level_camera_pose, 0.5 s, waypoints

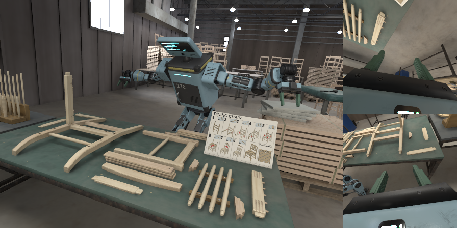R -500 319 2207, -15 49 -86, -99 0 17, 68. L 687 195 1143, 1 88 -47, 100 0 1, 80. Base. Camera 1182, 2 26 97, 100 -8 0
R375580802485549414401500517068 L672549536501588453600500501080 B500500500

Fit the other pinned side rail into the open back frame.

L672549536500588453600500500080 B508577395
